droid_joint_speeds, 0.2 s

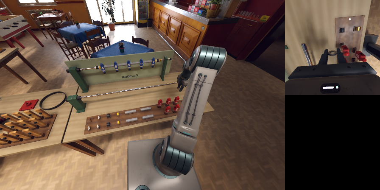R joints 26 39 1 92 -1 50 58, 562 -240 155, -1 0 -100, -99 -13 1, 28. Torso joints 537. Base. Camera 0 143 765, 65 -6 -76, -9 -100 0

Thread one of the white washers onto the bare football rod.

[0.13, 0.51, -0.03, -0.94, 0.02, 0.43, -0.18, 1.00, 0.000, 0.000, 0.000, 0.00]
